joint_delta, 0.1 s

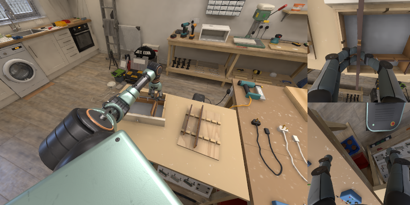R joints -33 6 142 1 -108 -87, 237 -263 61, 2 -7 -100, -1 100 -7, 126, tips 0 -75 146, 12 74 147, -12 74 147. L joints 28 41 76 39 -106 -65, 518 515 146, 2 -3 -100, -56 83 -4, 2, tips 0 10 144, 12 -9 146, -12 -9 146. Torso joints 817. Base. Head 49 45. Camera 106 63 721, 46 53 -71, 75 -66 0

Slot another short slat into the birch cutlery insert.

R500499500499500499500 L463579475579544488498t500481490i500516493m500515493 B500500500
